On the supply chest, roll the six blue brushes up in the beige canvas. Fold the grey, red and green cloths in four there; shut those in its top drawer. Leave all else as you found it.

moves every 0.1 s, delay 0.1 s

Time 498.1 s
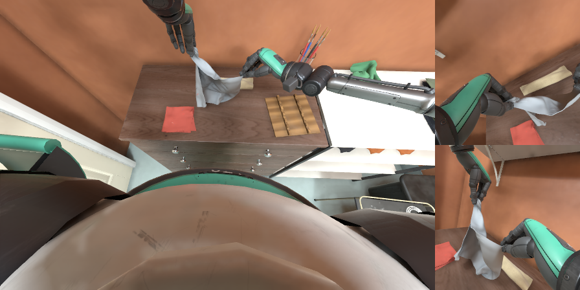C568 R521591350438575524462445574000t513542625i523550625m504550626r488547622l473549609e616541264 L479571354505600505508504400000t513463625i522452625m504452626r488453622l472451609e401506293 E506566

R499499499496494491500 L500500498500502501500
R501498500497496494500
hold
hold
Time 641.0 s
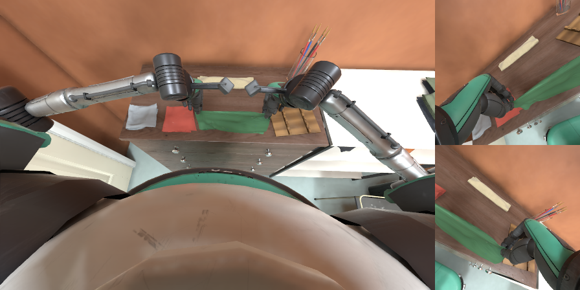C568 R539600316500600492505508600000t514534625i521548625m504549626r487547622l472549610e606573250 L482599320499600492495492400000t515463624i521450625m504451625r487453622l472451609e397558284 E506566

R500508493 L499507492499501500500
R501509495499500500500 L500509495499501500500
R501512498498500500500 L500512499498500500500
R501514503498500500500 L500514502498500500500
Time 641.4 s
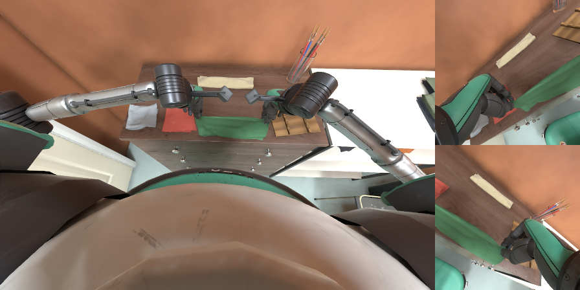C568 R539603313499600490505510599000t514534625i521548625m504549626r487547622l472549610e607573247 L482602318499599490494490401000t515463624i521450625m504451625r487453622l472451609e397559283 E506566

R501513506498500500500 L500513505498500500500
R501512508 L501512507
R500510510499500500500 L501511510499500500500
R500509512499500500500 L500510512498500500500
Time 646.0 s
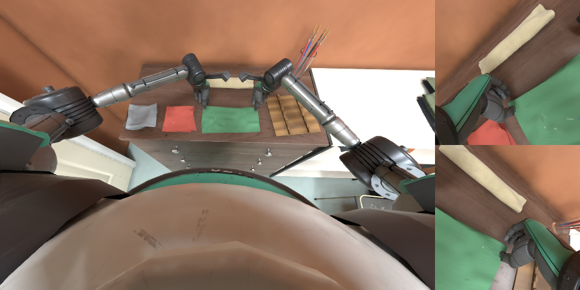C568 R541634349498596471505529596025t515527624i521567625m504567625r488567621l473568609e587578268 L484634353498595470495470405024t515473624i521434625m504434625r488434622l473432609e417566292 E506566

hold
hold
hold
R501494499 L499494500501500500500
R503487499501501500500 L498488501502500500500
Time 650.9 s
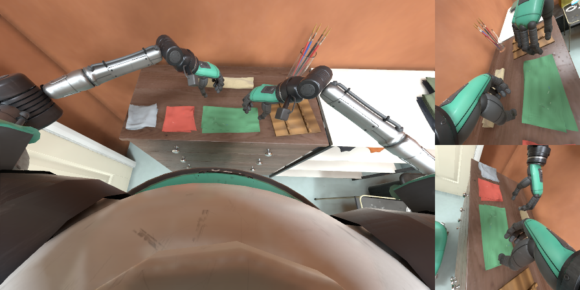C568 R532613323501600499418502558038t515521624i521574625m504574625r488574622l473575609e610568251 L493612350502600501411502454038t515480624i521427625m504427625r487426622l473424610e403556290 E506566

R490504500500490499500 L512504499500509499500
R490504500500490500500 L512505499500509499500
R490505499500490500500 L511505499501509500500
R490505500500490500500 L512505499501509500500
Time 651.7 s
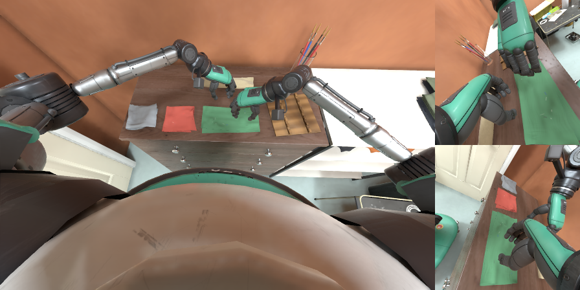C568 R523617323502600499405503530038t515521624i521574625m504574625r488574622l473575609e603571259 L504616349503600501402503478038t515480624i521427625m504427625r487426622l473424610e413560295 E506566

R487510501500490499500 L515510498500508499500
R486511500500490500500 L516511498500508500500
R488512500500491500500 L514512498501508500500
R490513500500491499500 L512512498501507499500
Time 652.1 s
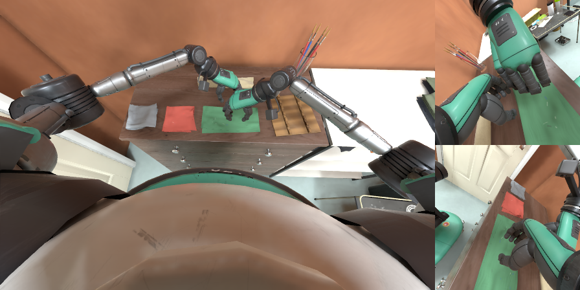C568 R517621323504600499401504515038t515521624i521574625m504574625r488574622l473575609e598573263 L510621348504600500401504491038t515480624i521427625m504427625r487426622l473424610e420562297 E506566

R494513500500492499500 L508513498500506499500
R496513500500493500500 L504513499500506499500e509503501
R498513500500496500500 L501513500
R500513500 L500513500
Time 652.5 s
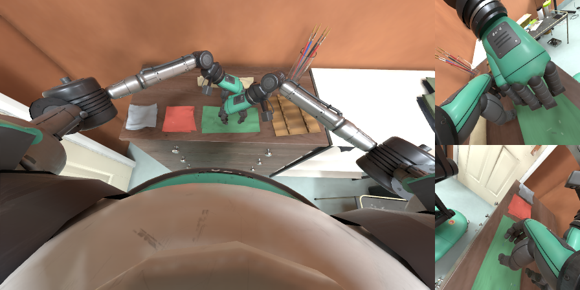C568 R514627323504600500400504502038t515521624i521574625m504574625r488574622l473575609e594575266 L514627348505600500400505501038t515480624i521427625m504427625r487426622l473424609e426565297 E506566

R501512500 L500512499
R500510500 L500510500
L500505500
hold
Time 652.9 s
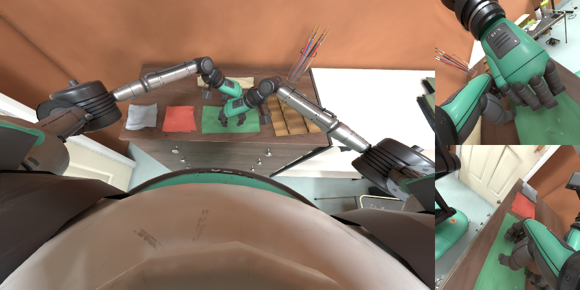C568 R514632323505600500400505501038t515521624i521574625m504574625r488574622l473575609e592576266 L514632348505600500400505502038t515480624i521427625m504427625r487426622l473424610e427566297 E506566

R500500500
hold
L500500500
R500503499 L500503500
R500506499 L500506499
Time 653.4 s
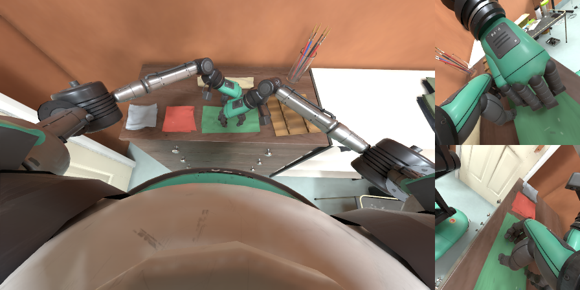C568 R514633323505600500400505502038t515521624i521574625m504574625r488574622l473575609e592576266 L514632348505600500400505501038t515480624i521427625m504427625r487426622l473424609e428567297 E506566

R500507500 L500507499
R500507500 L500506500
R500504500 L500503500
hold
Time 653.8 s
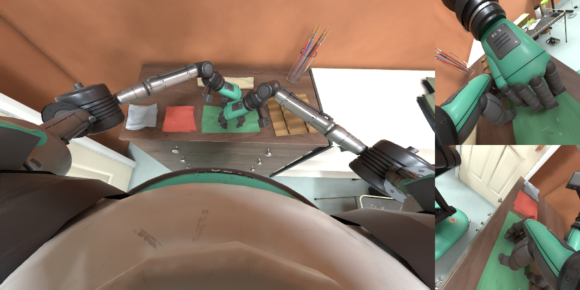C568 R514636323505600500400505501038t515521624i521574625m504574625r488574622l473575609e591577265 L514635348505600500400505502038t515479624i521427625m504427625r487426622l473424610e428568296 E506566

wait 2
R500501500 L500501500
R500502500 L500502500
R500503500 L500503500
R501504500 L500503500
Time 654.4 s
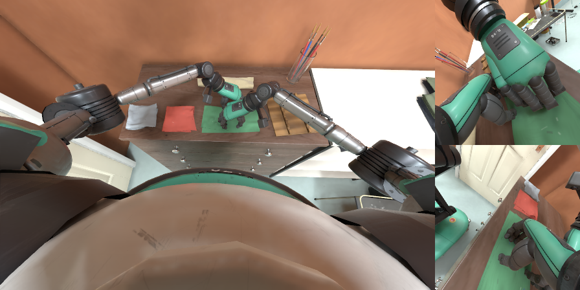C568 R514636323504600500400504502037t515521624i521573625m504573625r488574622l473575609e591577265 L514636348505600500400505501038t515479624i521427625m504427625r487426622l473424610e429568296 E506566

R501504500i500500501 L500504500
R501504500500500499500m500500501
L500503500
Ri501501501
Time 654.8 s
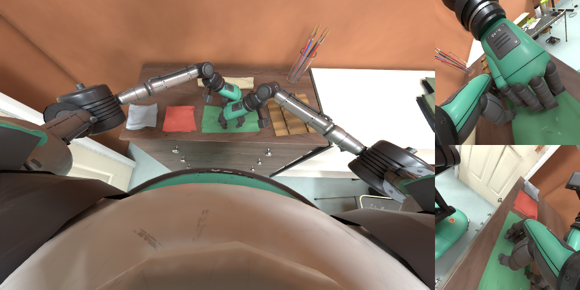C568 R513636324504600500400504502037t515521624i521572625m504573625r488574622l473575609e591577265 L514636348505600500400505501038t515479624i521427625m504427625r487426622l473424609e429568296 E506566

hold
Rm500501500 Lt500501500
Ri500502500
Rm500501500
Lt500501501
R502504500500500499500t500504500i500496500m500495500r500495500l500496500 L500503500500500501500t500496501i500504500m500505500r500505500l500504500
R502504500500500501500 L500503500500500502500t500496500
Rt500504500m500495500r500495500l500496500 L501504500500501502500t500495500i500504500m500505500r500505500l500504500
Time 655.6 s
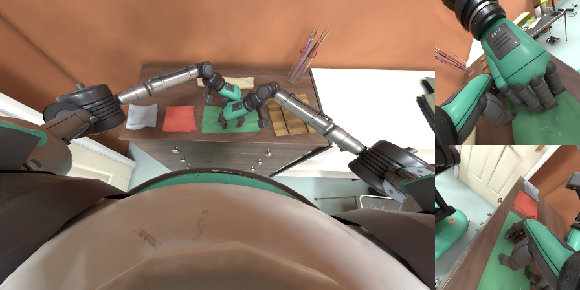C568 R514636324504600500400504502036t515521624i521572625m504572625r488572622l473574609e591577265 L514636348504600500400504501036t515479625i521428625m504428626r487428622l473425610e429568297 E506566

Rt500503500i500496500m500495500r500495500l500495500 Lt500494500i500504500m500506500r500506500l500504500
Rt500503500i500496500m500495500r500495500l500495500 L501503499i500504500l500505500
Rt500503500i500496500m500495500r500495500l500495500 Lt500494500i500505500m500506500r500506500l500505500
Rt500503500i500496500m500495500r500495500l500495500 Lt500494500i500505500m500506500r500506500l500506500
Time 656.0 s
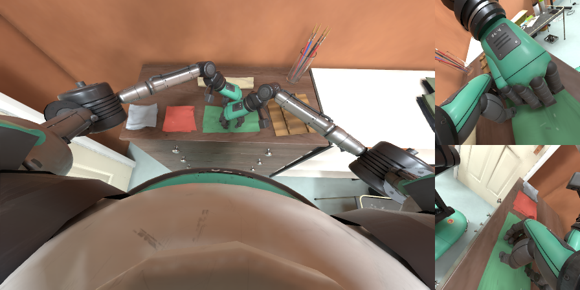C568 R514637324502600500400502502026t515526624i521568625m504566625r488565622l472568609e592578265 L514636348502600501400502502026t515475625i521433625m504435626r487435622l472431610e430567297 E506566

Rt500503500i500496500m500495500r500495500l500494500 L500503500499500500500t500494500i500505500m500506500r500506500l500506500
Rt500504500i500496500m500495500r500495500l500494500 Lt500494499i500505500m500506499r500506500l500506500
R502504499t500504500i500496500m500495500r500495500l500494500 Lt500493499i500505500m500506499r500506500l500506500
Rt500504500i500496500m500495500r500495500l500494500 Lt500494500i500505500m500505500r500506500l500506500
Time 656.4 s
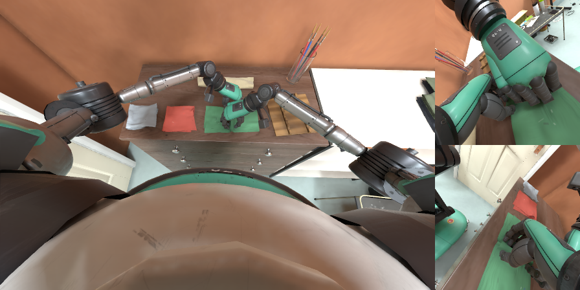C568 R514637324502600500400502502017t515529624i521563625m504560625r488559622l472561610e592578265 L514636348502600500400502502014t515470625i521439625m504442625r487442622l472438610e430567297 E506566

Rt500504500i500497500m500495500r500495500l500494500 L501503499i500505500m500504500r500506500l500506500
Rt500505500i500497501m500495500r500495500l500494500 Lt500495500i500505500m500505500r500506500l500506500
Rt500505500i500497501m500494500r500495500l501494500 L500504500t500493499i500506500m500505500r500505499l500506500
Rt500507499i500496500m500494499r500495500 L500504500t500492499i500506499m500505500l501505499
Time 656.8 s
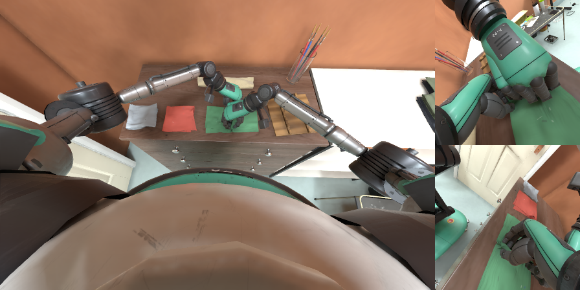C568 R514637324502600501400502502009t515532625i521558625m504555626r488552622l472552610e592578265 L514636348502600500400502502003t515465625i521446626m504449625r487451622l472447610e430567297 E506566

R502505500t500508499i500494499m500493499r500495500 Lt500497499i500507498
Rt501504499i500494499 Lt500492498i500504499m500502499
Lt501487496i499506498m500503498
Ri500496500m500499499 Lt501484495i499507497m500504498
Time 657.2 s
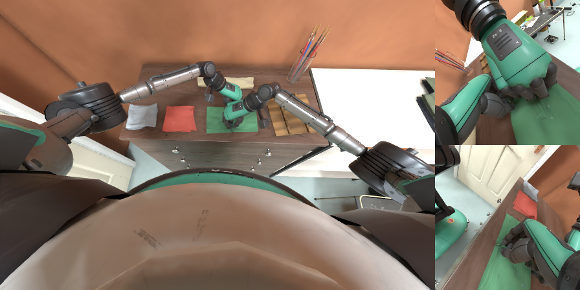C568 R514637324503600501400503502002t514535625i521553625m504550626r488547622l473549610e592578265 L514636348502600500400502502001t515465625i521449626m504451626r487453621l473451609e430567297 E506566

Ri500496499
Ri500495499
Rt501508498i500499499m501497499
Rt501512497i500496499m501496499
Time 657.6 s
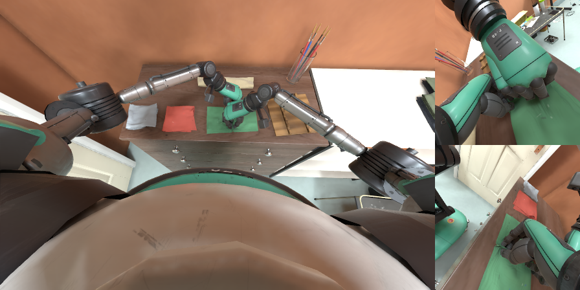C568 R514637324503600501400503502002t514533625i521550625m503550626r488547622l473549610e592578265 L514636348502600500400502502000t515464625i521448626m503451626r487453621l473451609e430567297 E506566

Rt502514496i500496498m501495498
Rt502515496i500496498
R501504499
hold
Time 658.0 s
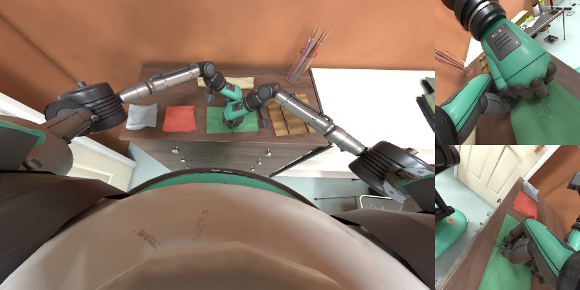C568 R514637324503600501400503502001t515534625i521551625m504550626r488547622l473549610e592578265 L514636348502600500400502502000t515464625i521448626m503451626r487453621l473451609e430567297 E506566

R501504499
hold
R501502499 L499502500
R501498499 L499498500
R501493499 L499493500500500499500
R501489499 L500489500
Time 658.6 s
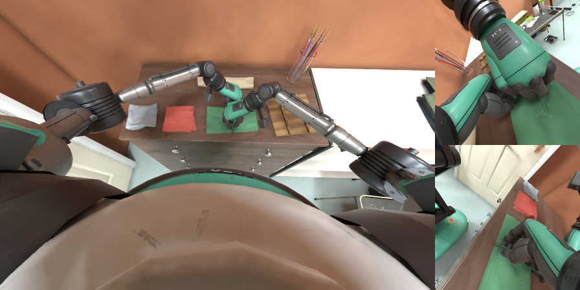C568 R514636323503600500400503502001t515535625i522551626m504550626r488547622l473549610e592577264 L514635348502600500400502502000t515463625i521448626m503451626r487453621l473451609e430567297 E506566

R500487499500500499500 L500487500
R500487499 L499487500500500499500
R500487500499500499500 L499487500
R500487500 L500487500500500499500
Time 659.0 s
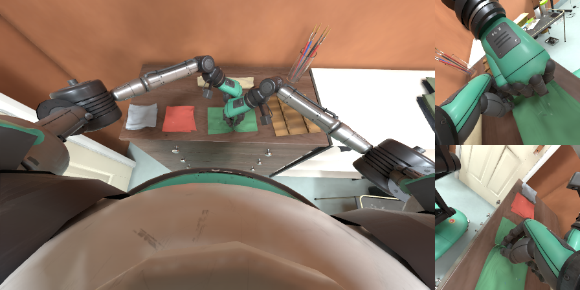C568 R514631323504600500400504502001t515535625i522551626m504550626r488547622l473549610e593576265 L514630348504600500400504502000t515463625i521448626m503451626r487453621l473451609e427566297 E506566

R500489500 L500489501
R500491500 L499491500
R500494500 L499494500
hold
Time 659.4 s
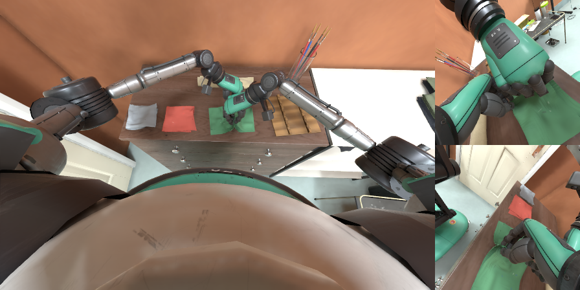C568 R514626323504600500400504502001t515535625i522551626m504550626r488547622l473549610e594575266 L514625348504600500400504502000t515463625i521448626m503451626r487453621l473451609e426564297 E506566

L501500500500500499500
hold
R500500499 L500500500
hold
R500497499 L500496500
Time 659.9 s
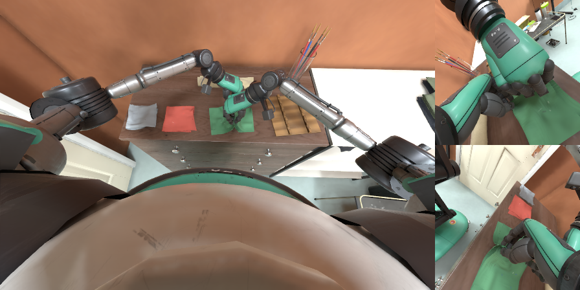C568 R514626323504600499400504502001t515535625i522551626m504550626r488547622l473549610e594575266 L514625348505600500400505502000t515463625i521448626m503451626r487453621l473451609e425565297 E506566

R500491499 L500491500
R500485499500500499500 L500486499
R500482499 L500482499
R500480498 L500480499
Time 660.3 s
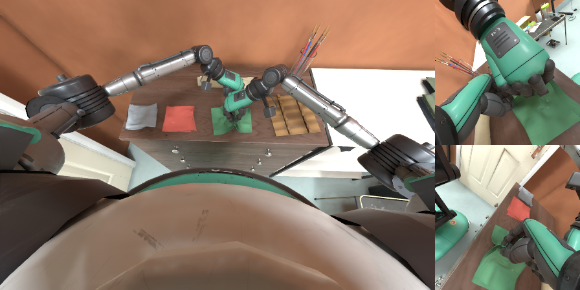C568 R514621323505600499400505502001t515535625i522551626m504550626r488547622l473549610e594574267 L514621347505600500400505502000t515463625i521448626m503451626r487453621l473451609e424563298 E506566

R500479498 L501480498
R500480498500501500500 L502480498
R500481497 L503481498499501500500e498490505
R502482496500501500500 L504481497
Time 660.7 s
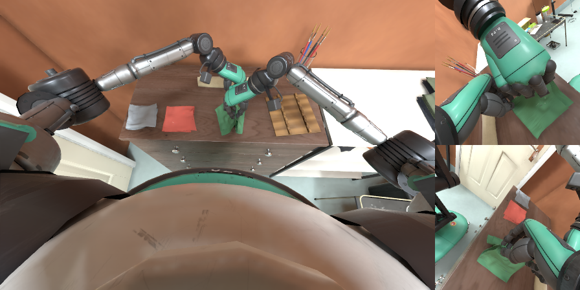C568 R514613322505600500400505502001t515535625i522551626m504550626r488547622l473549610e596571268 L515612347505600500400505502000t515463625i521448626m503451626r487453621l473451609e423561299 E506566

R504482496 L505482496500501501500
R506482495500501501500 L507483495
R508483494 L508483494500501500500
R509484493500501500500 L510483494500502500500
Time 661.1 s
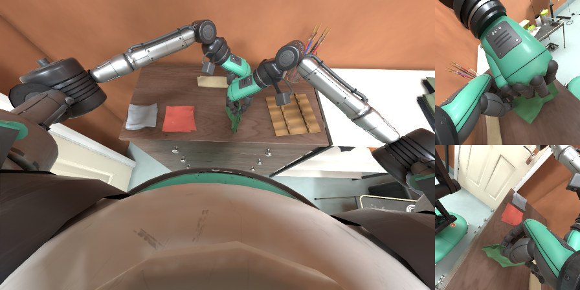C568 R516605320505600500400505504001t515535625i522551626m504550626r488547622l473549610e598569267 L517604345505600500400505503000t515463625i521448626m503451626r487453621l473451609e423557301 E506566

R510485493500501500500 L511485494
R509488494 L510488494
R507491495499501500500 L507491495
R504494497 L504494497500501500500
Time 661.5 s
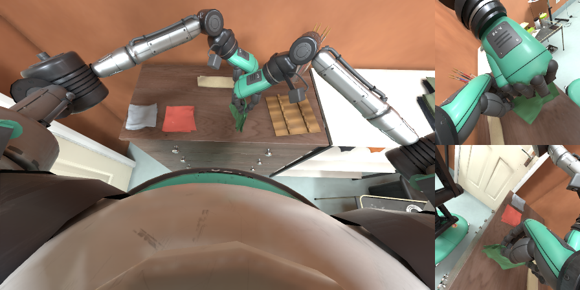C568 R520599318504600500400504505001t515535625i522551626m504550626r488547622l473549610e602567265 L521598342504600500400504505000t515463625i521448626m503451626r487453621l473451609e425555302 E506566

hold
R500499500500500500500
R500500500
hold
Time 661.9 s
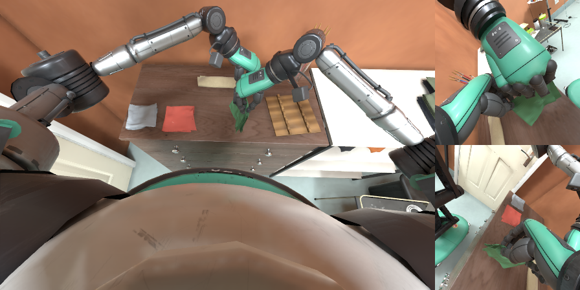C568 R521598317505600500400505505001t515535625i522551626m504550626r488547622l473549610e603566265 L522597342504600500400504506000t515463625i521448626m503451626r487453621l473451609e425554303 E506566

R500500499
hold
hold
hold
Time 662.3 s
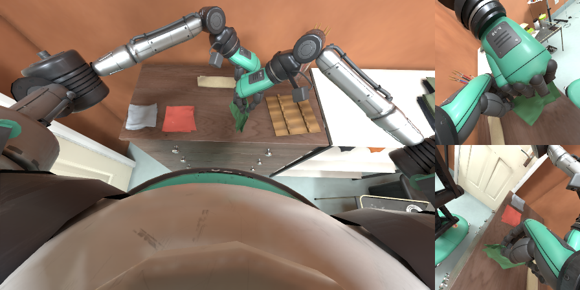C568 R521598317504600500400505505001t515535625i522551626m504550626r488547622l473549610e603566265 L522597342504600500400504506000t515463625i521448626m503451626r487453621l473451609e425554303 E506566

hold
hold
hold
hold
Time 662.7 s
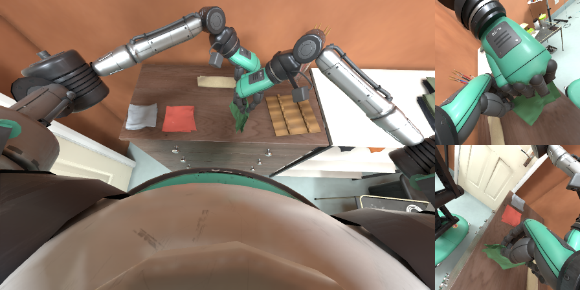C568 R521598317505600500400505505001t515535625i522551626m504550626r488547622l473549610e603566265 L522597342504600499400504506000t515463625i521448626m503451626r487453621l473451609e425554303 E506566

hold
hold
R501500500500500499500 L502500500500500499500
R503501499500500498500 L503500500500500498500
R503501499500500497500 L503501499500500497500
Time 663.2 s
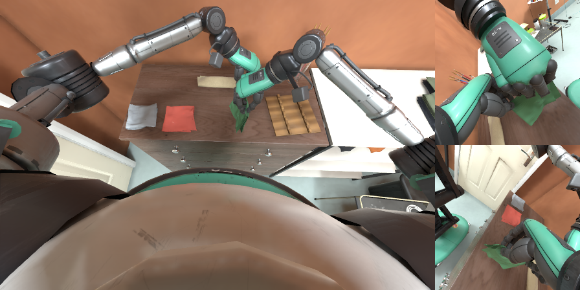C568 R521598317505600500400505505001t515535625i522551626m504550626r488547622l473549610e603566265 L523597342505600500400505506000t515463625i521448626m503451626r487453621l473451609e425555303 E506566

R503501499500500496500 L503502499500500496500
R503502499500500496500 L503502499500500496500
R503503499500500496500 L503503499500500496500
R503504499500500495500 L503504499500499495500
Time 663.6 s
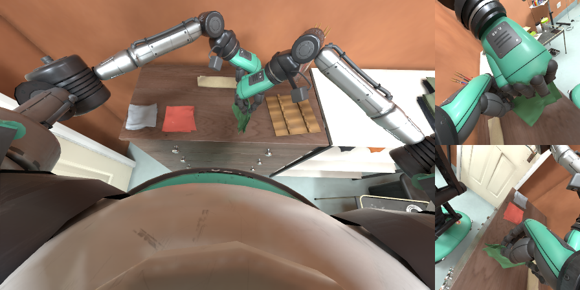C568 R523599317510599500401510505001t515535625i522551626m504550626r488547622l473549610e603565265 L524598341510599499401510506000t515463625i521448626m503451626r487453621l473451609e425556302 E506566

R503505500500500494500 L502505499500499494500
R502506500499500494500 L501505499500500494500
R500506499499501494500 L500506499499500494500
R499506499500500494500 L500507500499500494500
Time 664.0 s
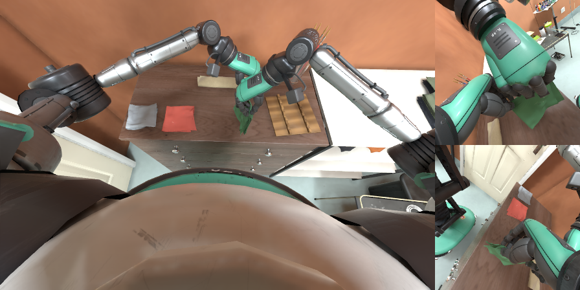C568 R524601317519598499402519505001t515535625i522551626m504550626r488547622l473549610e602565268 L525600341519598499402519505000t515463625i521448626m503451626r487453621l473451609e423561299 E506566

R499507499500500494500 L499508500500500494500
R498508500500500494500 L498508500500500494500
R496509500500500494500 L496509499500500494500
R494509499500500495500 L495510500500500494500
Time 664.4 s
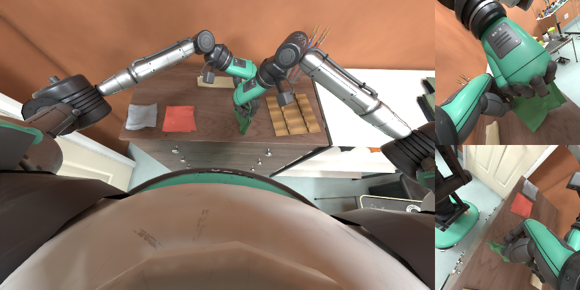C568 R524604317527596499404527505001t515535625i522551626m504550626r488547622l473549610e600566270 L525604341527596499404527505000t515463625i521448626m503451626r487453621l473451609e422564296 E506566

R493509499500500496500 L493509500500500495500
R491508500 L490507500
R487506501500500499500 L488506500
R485506501 L486506501
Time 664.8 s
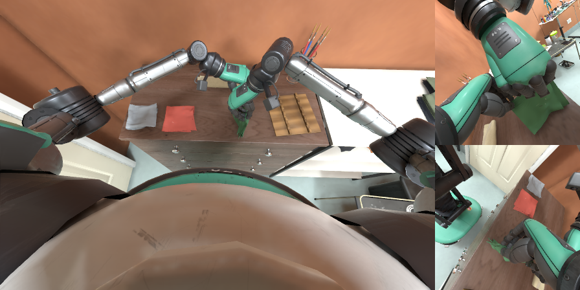C568 R521608317533594499406533505001t515535625i522551626m504550626r488547622l473549610e596567272 L522608341533594499406533505000t515463625i521447626m503451626r487453621l473451609e419567293 E506566

R485506501 L484506501e491498496
R485507501 L485507501e491498496
R486508501500500500500 L486508501499500500500
R487509500 L487509501499500499500
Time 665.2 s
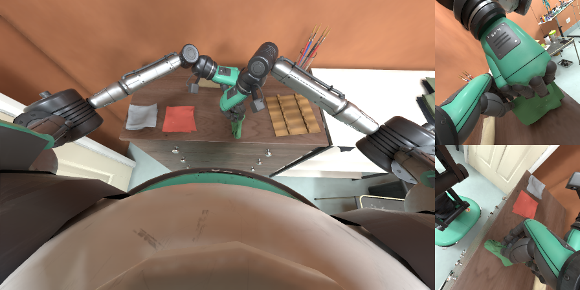C568 R515611317533594499406533505001t515535625i522551626m504550626r488547622l473549610e591569275 L516611342533594499406533505000t515463625i521448626m503451626r487453621l473451609e415567291 E506566

R487508501 L488508501
R487508501 L488509501
R488509501 L488509501
R488510501 L488509501
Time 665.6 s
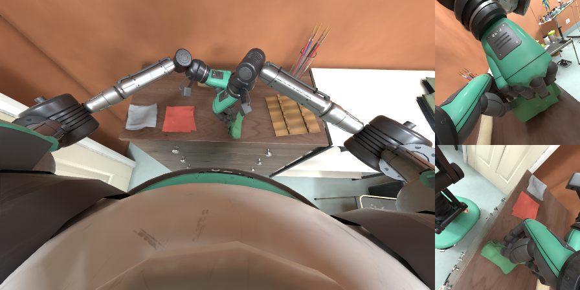C568 R509615318534594498406534505001t515535625i522551626m504550626r488547622l473549610e586571276 L511615342534594498406534505000t515463625i521448626m503451626r487453621l473451609e413569288 E506566

R489510501 L488510501
R489509501 L488511501500500501500
R489510501 L489510501
R488510501 L489509501
